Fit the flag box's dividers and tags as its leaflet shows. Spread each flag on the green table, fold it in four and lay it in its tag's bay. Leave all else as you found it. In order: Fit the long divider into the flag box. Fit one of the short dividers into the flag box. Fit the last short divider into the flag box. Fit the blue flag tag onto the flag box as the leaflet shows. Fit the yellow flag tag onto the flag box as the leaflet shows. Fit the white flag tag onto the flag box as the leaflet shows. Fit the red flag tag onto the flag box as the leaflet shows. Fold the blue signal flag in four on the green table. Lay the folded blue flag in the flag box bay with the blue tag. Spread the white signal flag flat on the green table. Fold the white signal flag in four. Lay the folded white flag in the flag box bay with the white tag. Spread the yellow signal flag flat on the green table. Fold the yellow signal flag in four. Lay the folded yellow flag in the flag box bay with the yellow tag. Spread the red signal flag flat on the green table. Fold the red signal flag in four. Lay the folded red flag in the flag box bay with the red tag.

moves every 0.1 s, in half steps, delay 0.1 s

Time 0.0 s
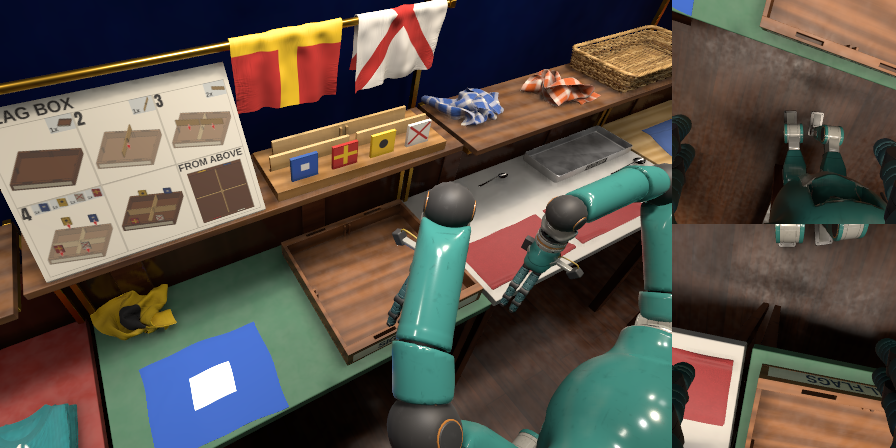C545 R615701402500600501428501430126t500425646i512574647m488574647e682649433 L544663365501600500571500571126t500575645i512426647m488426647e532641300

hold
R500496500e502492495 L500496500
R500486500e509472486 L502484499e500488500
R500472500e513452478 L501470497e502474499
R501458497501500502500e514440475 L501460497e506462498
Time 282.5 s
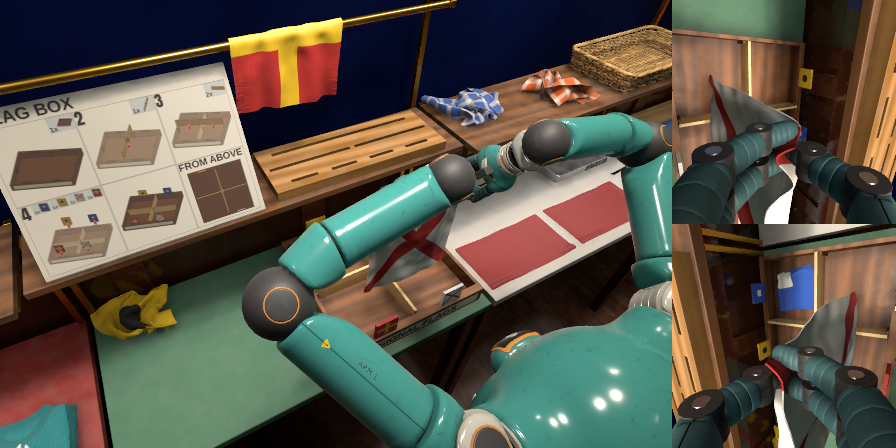C545 R567646424472582550540557429000t500496645i512500646m488502646e649619425 L524646400472582550460442571000t500506646i512501645m488499647e481615328

B505533500
B506535500
B506536500
B506537500
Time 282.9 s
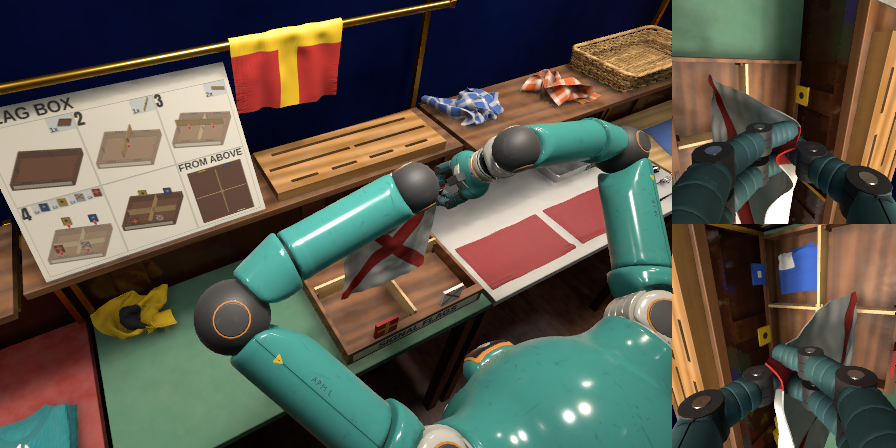C545 R553646419472582550540557429000t500496645i512500646m488502646e634619420 L510646395472582550460442571000t500506646i512501645m488499647e467615322

B506538500
B507539500
B507540500
B507540500
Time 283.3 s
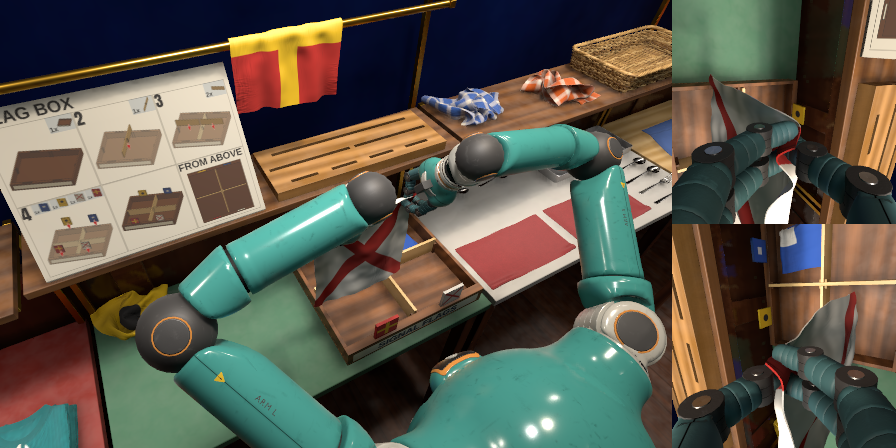C545 R534646412472582550540557429000t500496645i512500646m488502646e618619414 L492646388472582550460443571000t500506646i512501645m488499647e451615317

B506540500
B506540500
B506540500
B507539500
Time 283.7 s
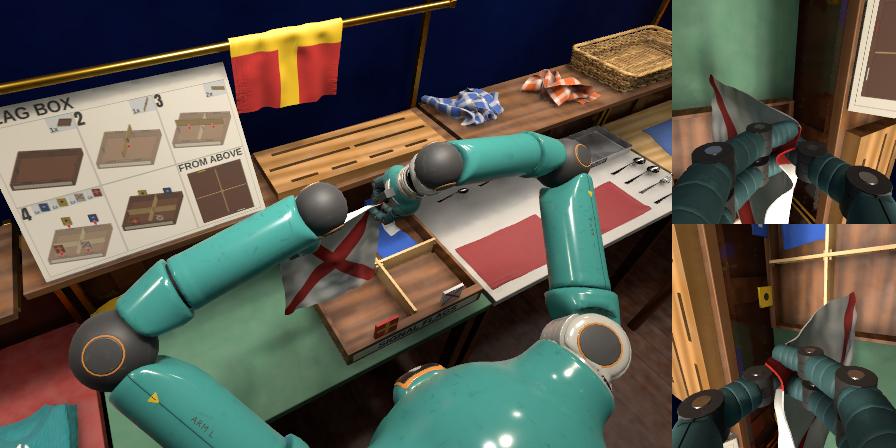C545 R520646407472582550540557429000t500496645i512500646m488502646e602619408 L477646383472582550460442571000t500506646i512501645m488499647e435615310

B507538500
B506537500
B506536500
B506535500
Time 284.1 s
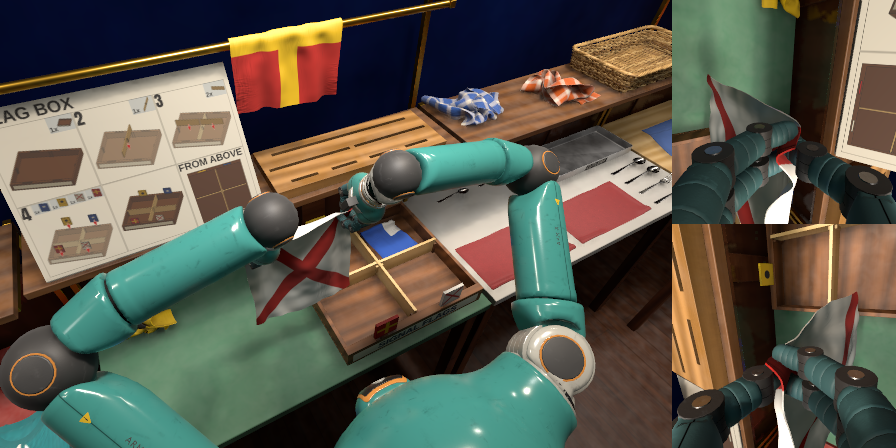C545 R504646401472582550540557429000t500496645i512500646m488502646e586619403 L462646377472582550460443571000t500506646i512501645m488499647e419615305

B505534500
B505532500
B505529499
B504527499
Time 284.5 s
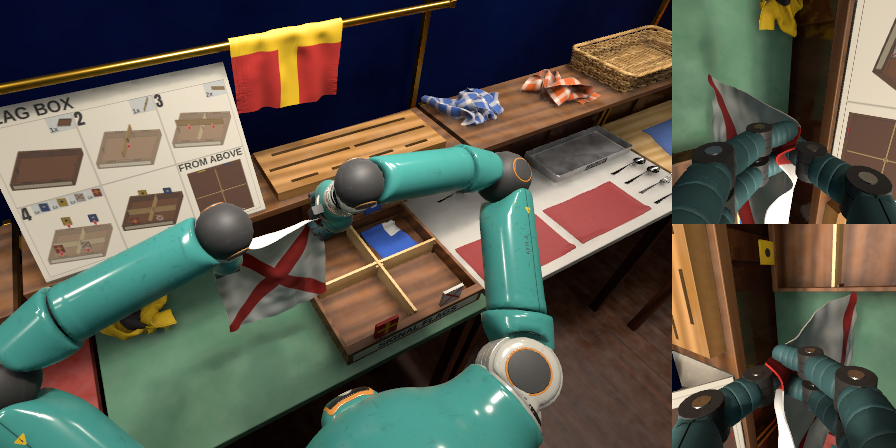C545 R491646396472582550540557429000t500496645i512500646m488502646e573619398 L448646372472582550460443571000t500506646i512501645m488499647e406615300

B504525500
B504523501
B504521500
B503518500
